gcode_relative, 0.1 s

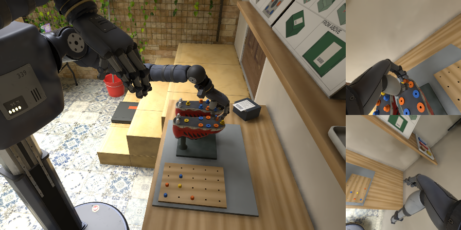R 437 55 613, 0 0 -100, 100 0 0, 96, tips 15 -12 123, 21 106 124, 4 106 125, -13 107 122, -28 104 102. L 556 488 250, 0 0 -100, -92 -38 0, 8, tips 15 -35 124, 24 -57 126, 6 -57 125, -10 -42 57, -22 -41 52. Base. Camera 718 -269 843, -35 71 -61, 89 45 0

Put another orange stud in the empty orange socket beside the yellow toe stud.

T2 G91 G1 X-0.4 Y0.6 Z-0.5 A0.0 B0.0 C0.0 S0.0
